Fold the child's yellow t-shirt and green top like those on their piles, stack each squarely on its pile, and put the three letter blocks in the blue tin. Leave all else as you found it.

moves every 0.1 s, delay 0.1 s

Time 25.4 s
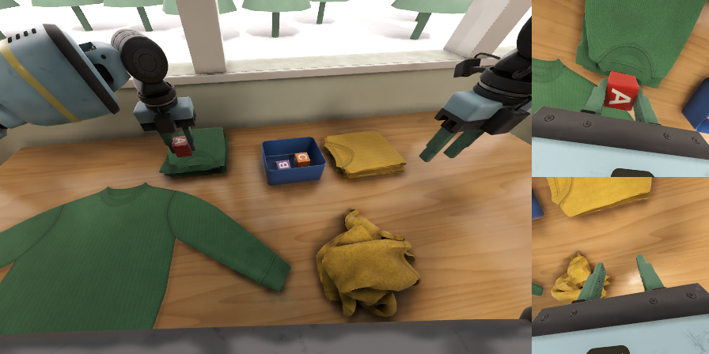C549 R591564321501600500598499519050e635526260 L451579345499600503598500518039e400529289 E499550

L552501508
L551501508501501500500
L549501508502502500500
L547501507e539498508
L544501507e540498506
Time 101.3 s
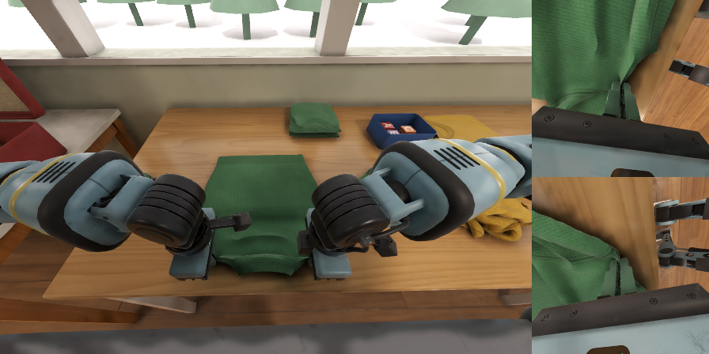C549 R525603280500600500501500400004e602540292 L470603280501600500502500400004e393549286 E499550

L500503500
hold
hold
L500502500
hold
hold
hold
L500503500
hold
hold
hold
L500502500
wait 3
L500503500
hold
hold
R501499499 L499500499
R501496498 L499497498
R501494498 L499494498
R501492498 L498491498500501501500
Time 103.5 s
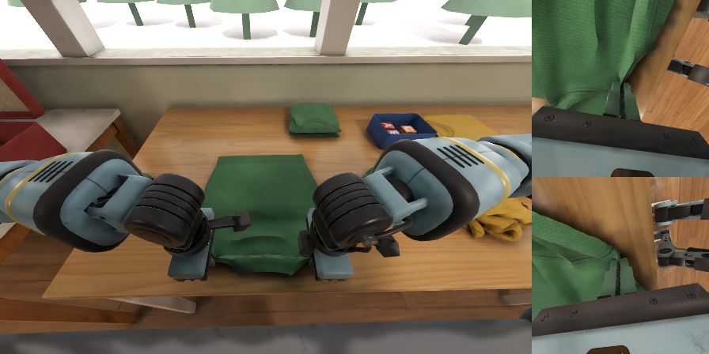C549 R526602279500600500501500400003e602539292 L470602279501600500502500400003e393548286 E499550

R501492498500499500500 L498491498
R501493499 L499493498
hold
L500499500
hold
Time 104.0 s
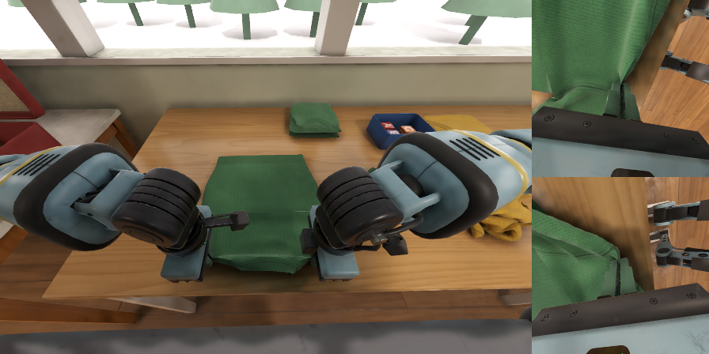C549 R526599279500600500502500400003e602537292 L470599279500600500501500400003e393546286 E499550

hold
B499500500
B490500500
R500500499 B476500500
B465500500
B465500500
B476500500
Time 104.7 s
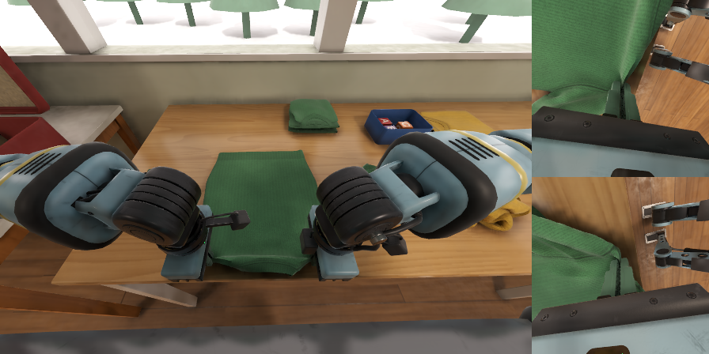C549 R526599279500600500502500400003e602538290 L470599279500600500501500400003e393546285 E499550

hold
hold
hold
hold
hold
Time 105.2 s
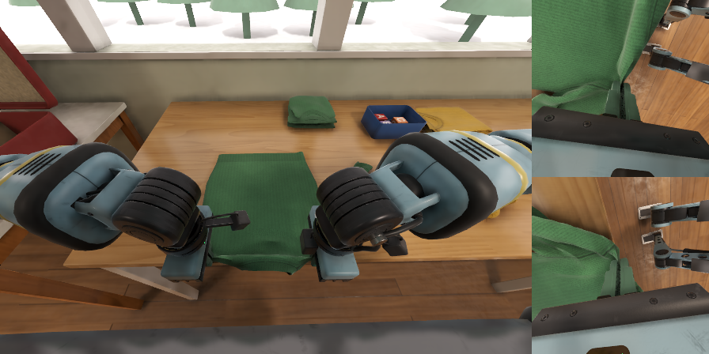C549 R526599278500600500502500400003e602537291 L470599279500600500501500400003e393546286 E499550

hold
hold
hold
hold
R500500500500500500522 L500500500500500500522
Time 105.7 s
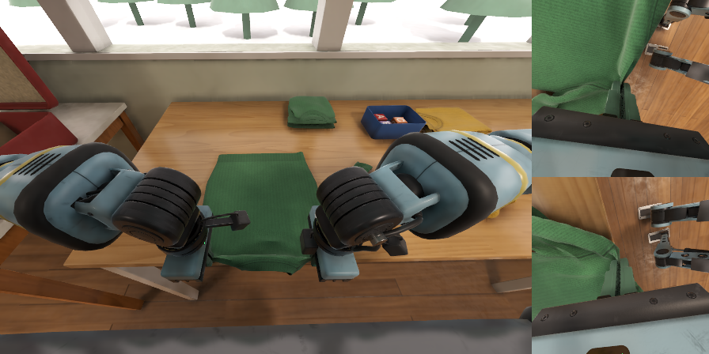C549 R526599279500600500502500400003e602538292 L470599279500600500501500400003e393546286 E499550

hold
hold
hold
hold
hold
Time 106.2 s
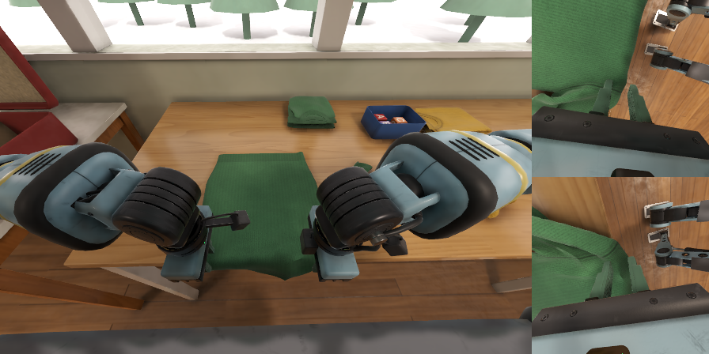C549 R526599279500600500502500400025e602538292 L470599279500600500501500400025e393546286 E499550

hold
hold
hold
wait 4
R500488501500496500503 L499488501500496500503
R499477503500492500504 L499476502500491500504
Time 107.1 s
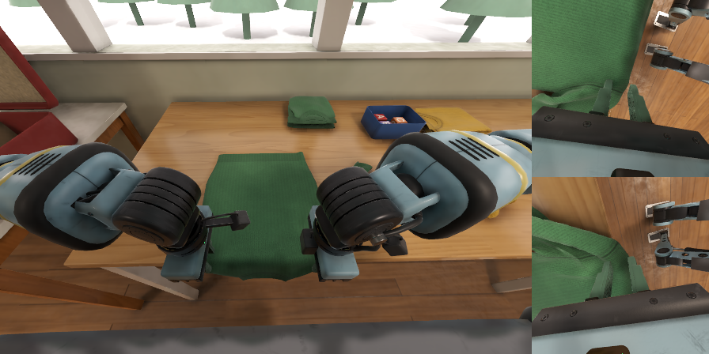C549 R526598278500600499503499400026e602536292 L470598279500600500502500400025e393545286 E499550

R499475504500490500500 L499475502500489500500
R498480503500489500500 L499481503500489500500
R497487502500489500500 L499489505500488500500
R497493501500488500500 L500495506500488500500
R496496500500488500503 L500498508500488500500
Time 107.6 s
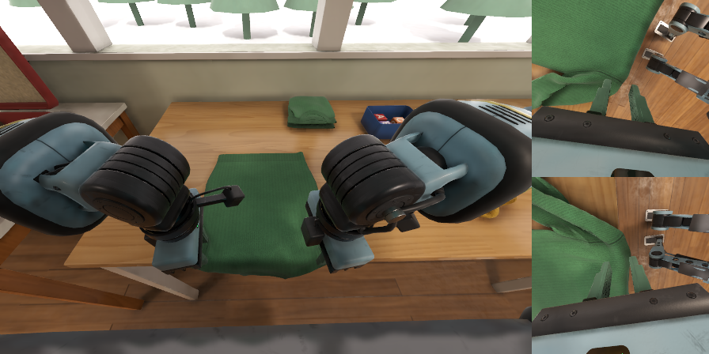C549 R525588280500600500523500403029e602532292 L469588281500600500523500403029e392540286 E499550

R495497501500488500500 L500498510500487500503
R493497501500487500500 L500498512500487500500
R492497501500487500500e492496504 L501499514500487500500
R491498500500487500500e490495504 L502499516500487500500e501495501
R490497500500487500500 L502498518500487500500e503494501
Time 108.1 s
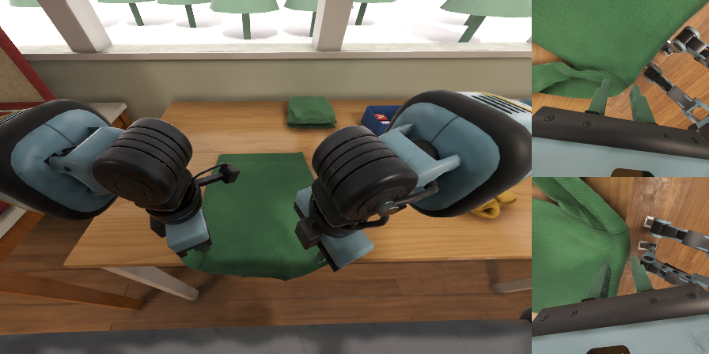C549 R521585280500600500545500411032e597529293 L470586287500600499546500411032e393538286 E499550

R489497501501486500500 L502498521501486500500
R488500500500486500503 L501501521500486500503
R486498500500486500500 L502499524500486500500
R486498500500486500500 L502499526500485500500
R485498501500485500500 L502499528500485500500
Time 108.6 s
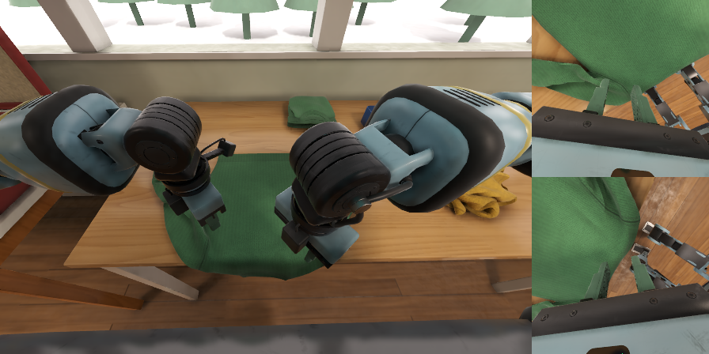C549 R515585280500600500567500426035e590530297 L471587299500600500568500427035e395539288 E499550

R484499501500484500500 L503499530501485500500
R483499500500484500500 L504500532501484500500
R482499499500484500500 L503500533500484500500e511496506
R480499499500484500503 L503499535500484500500
R479499499500484501500 L504499537501484500503
